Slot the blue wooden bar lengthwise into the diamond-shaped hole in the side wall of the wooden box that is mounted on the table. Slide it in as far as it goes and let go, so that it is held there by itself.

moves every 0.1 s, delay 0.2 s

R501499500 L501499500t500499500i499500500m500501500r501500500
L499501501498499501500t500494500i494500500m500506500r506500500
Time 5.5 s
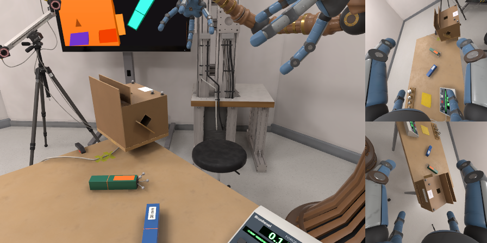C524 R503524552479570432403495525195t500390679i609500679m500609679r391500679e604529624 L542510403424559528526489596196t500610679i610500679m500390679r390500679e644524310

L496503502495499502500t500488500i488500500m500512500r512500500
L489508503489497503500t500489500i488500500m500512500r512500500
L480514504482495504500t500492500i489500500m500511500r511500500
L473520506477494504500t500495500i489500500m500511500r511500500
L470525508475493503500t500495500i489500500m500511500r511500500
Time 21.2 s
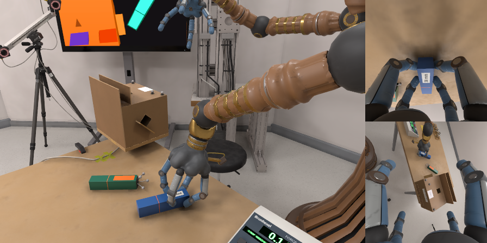C524 R503524552479570432403495525195t500390679i609500679m500609679r391500679e604529625 L494637421468594489585524454049t500535677i534496677m503467677r467503677e573518357

L503470509495505501500i486512494m492514494r513490494
L504469514492509502500
L505472518489512502500i486514494m491514494r513489494
L505476521487514501500
L505478523487514501500m490514494r513488494
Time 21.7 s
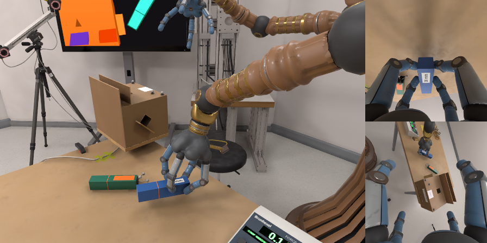C524 R504524552479570432403495525195t500390679i609500679m500609679r391500679e604529625 L495625425465593486581522445049t500535678i534496677m503466677r466503677e572509359

L506480525488514502500
L506481527488514502500m489514493r513487493
L506483528487514502500
L505485528487513502500
L505487529487513502500m488514493r513487494
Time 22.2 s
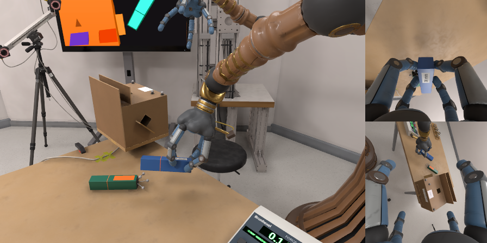C524 R503525552479570432403495525195t500390679i609500679m500609679r391500679e604529625 L498613437457587475562508422050t500535678i534497677m503466677r467503677e565497374

L504488529488514502500e490496535
L504489529488514502500
L503490528487514502500t501490496m487514493
L501491529487514502500
L501493529488513502500
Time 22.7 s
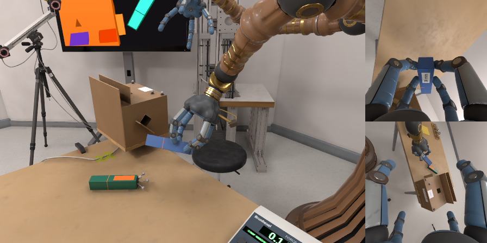C524 R503525553479570432403495525195t500390679i609500679m500609679r391500679e604530625 L499606453446578468539489408050t500535678i534497677m503466677r466502677e560491393

L499494526490512502500
L497495523491510502500
L496496517493508502500
L496497513496505501500
L497498507498503501500
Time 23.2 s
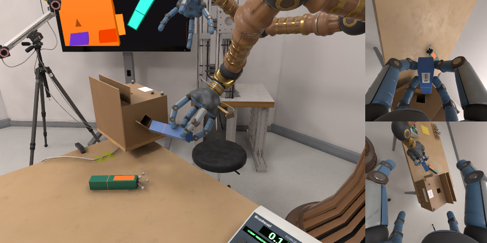C524 R503525553479570432403495525195t500390679i609500679m500609679r391500679e604530625 L498603469436569466517469406050t500535678i534497677m503466677r466502677e558489412

L499499504
hold
hold
hold
hold
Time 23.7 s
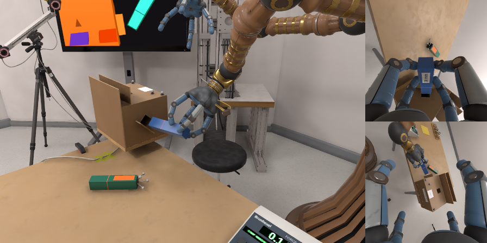C524 R503525553479570432403495525195t500390679i609500679m500609679r391500679e604530625 L497602473433567467512465407050t500535678i534497677m503466677r466502677e557489417

hold
Lt501489495
hold
L500499498
Lt501489495
Lt501489495
Lt501489495
L502498499t501489495i485514493
L501498499t501489495
L499497500501499500500t501489495
L498497502502498501500t501489495
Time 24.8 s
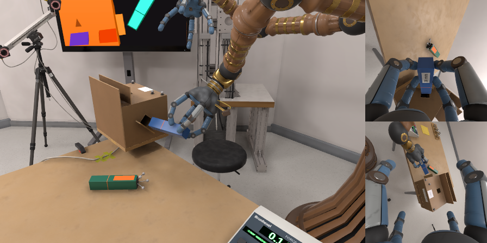C524 R503525553479570432403495525195t500390679i609500679m500609679r391500679e604530625 L496602473433567467512466407050t500535677i534497677m503466677r466502677e557489416

L495498505t501489495
L492500508t501489495
L490501508t501489495
L490502508t501489495e497513507
L491502507t501489495
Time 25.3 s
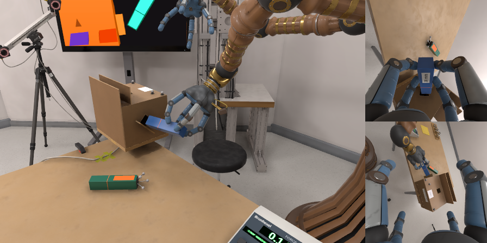C524 R503525553479570432403495525195t500390679i609500679m500609679r391500679e604530625 L493602476434567466514467407050t500535677i534497677m503466677r466502677e557490418

L494501506t501489495
L498499505t501489495
L502499504t501489495
L504499504t501489495
L504499504t501489495
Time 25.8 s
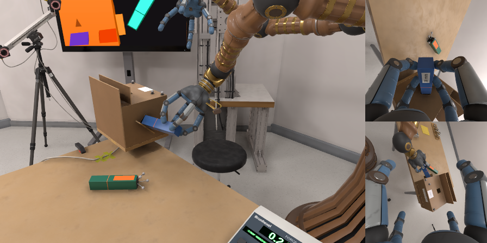C524 R503525553479570432403495525195t500390679i609500679m500609679r391500679e604530625 L489603480434567466514467407050t500535677i534497677m503466677r466502677e556494421

L501499502500502500500t501490496
L497499501500504500500t501490496
L492499498501507501500t501490495m487514493
L489499495501510501500t501489495
L487498494500512500500t501489495
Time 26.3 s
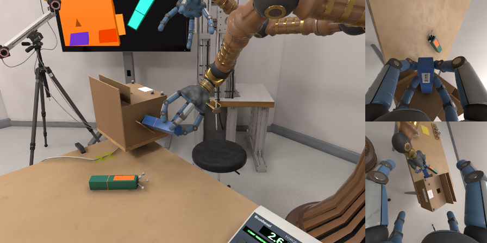C524 R503525552479570432403495525195t500390679i609500679m500609679r391500679e604530625 L489603481433567468511467406049t500535677i534496677m502466677r466503677e556494422

L486498496500512500500t501490496
L485498501501509500500t501490496e500499495
L486499505501506500500t501489496e501494508
L487498509501504501500t501489495e502490519
L488498511500503501500t501489495e502493522
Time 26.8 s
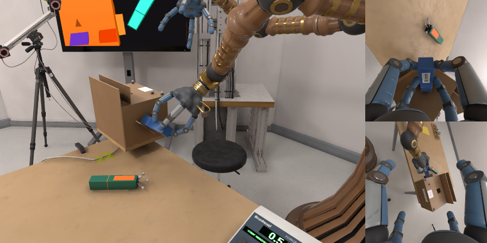C524 R504524552479570432403495525195t500390679i609500679m500609679r391500679e604529625 L480603481428567481494467406050t500535677i534497677m503466677r466503677e557491416

L491498510t501489495e501497520
L494498508t501489495e501499518
L495498505t501489495e501500514
L497498504501500500500t501489495e500502510
Lt501489496
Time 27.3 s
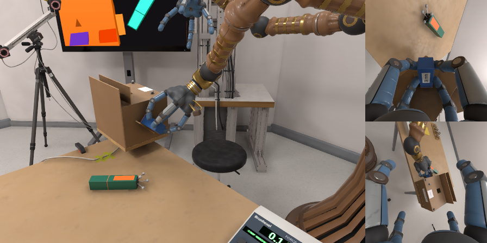C524 R503525553479570432403495525195t500390679i609500679m500609679r391500679e604529625 L474603487427567484491467406050t500535678i534497677m503466677r466503677e558486426

L499498502t501489496
R501500500 Lt501489495
Lt501489495
Lt501489495
L500498501t501489495
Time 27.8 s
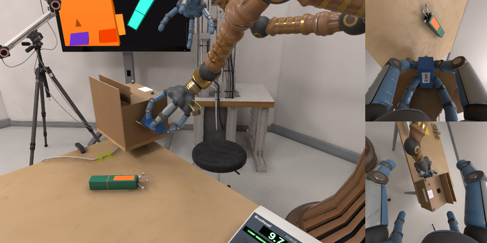C524 R504525552479570432403495525195t500390679i609500679m500609679r391500679e604530625 L474603487427567484491467406050t500536678i534497677m503467677r467503677e558486428

L500498501500500500500t501491497i489504496m496510496r510496496
R501499499 L500499501t500497499i496503499m497503499r503497499
Lt500501500i500501500m500499500r499500500
Lt500501500i501500500m499498500r498499500
R501499499 Lt500501500i501500500m498498500r497498500
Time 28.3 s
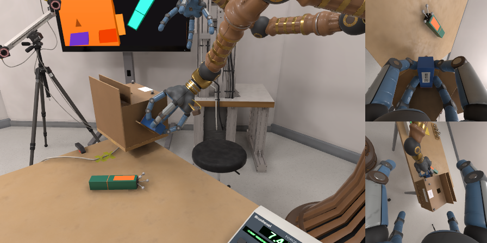C524 R504525553479570432403495525195t500390679i609500679m500609679r391500679e604530625 L474603487428567483491467406051t500537678i535497678m505467677r467504677e558486428

Lt500502499i501500499m498498500r497498500
Lt500506500i505501500m498493501r493499501
L501498499t500511500i512503500m497486501r488498501
Lt500508501i511503501m496486501
Li507502501m498493501r493498501
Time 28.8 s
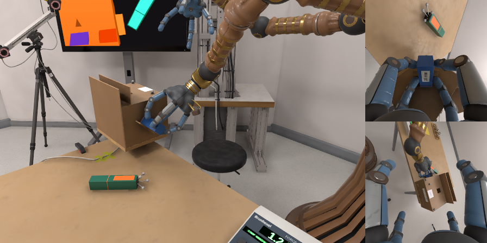C524 R503525553479570432403495525195t500390679i609500679m500609679r391500679e604530625 L474603487428567484491467406063t500542678i540497678m503460678r460503678e558486428

L502499499t500503501i504501501m499497501r495499501
L505497499t500506500i506500500m500495500r493499500
L509492499r494499500e499502492
L517486499i504500500e499500486
L525482496500500501500e500498482
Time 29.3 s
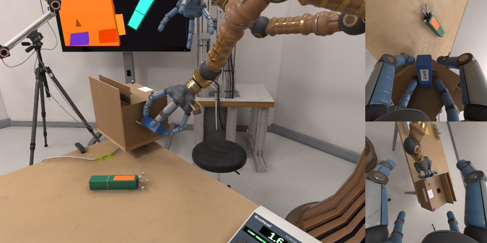C524 R503525553479570432403495525195t500390679i609500679m500609679r391500679e604530625 L475602487427567484491467406085t500553679i552500679m500448679r448500679e559485428

R502498498 L529479493499500504500e501496481
L530478490499500506500e503492486
R501499498 L530479487499500506500e504489488
L530481485498500506500e501498482
L527483484e501499482
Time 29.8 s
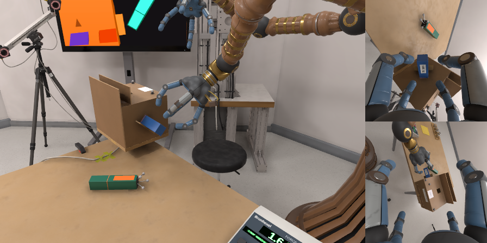C524 R504524553479570432403495525195t500390679i609500679m500609679r391500679e604530625 L489592484423562484492466406089t500554679i555500679m500446679r446500679e560481418

L523486485499499503500e503494489
R501499499 L516490490
L509495494
L504498497
hold
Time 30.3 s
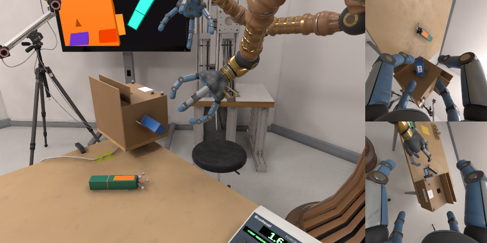C524 R504525553479570432403495525195t500390679i609500679m500609679r391500679e604530625 L501584477420557483494464407089t500554679i555500679m500446679r446500679e562476410

hold
hold
hold
hold
hold
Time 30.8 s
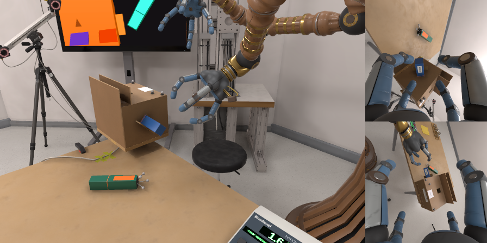C524 R503525553479570432403495525195t500390679i609500679m500609679r391500679e604530625 L501584477420557482495464407089t500554679i555500679m500446679r446500679e562476410

hold
hold
hold
hold
hold
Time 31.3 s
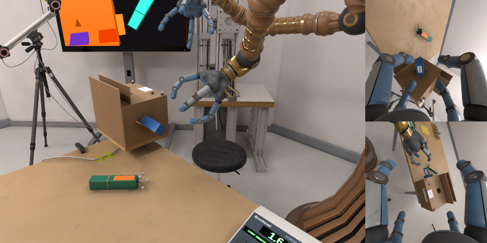C524 R504525553479570432403495525195t500390679i609500679m500609679r391500679e604530625 L501584477420557482495464407089t500554679i555500679m500446679r446500679e562476410

done
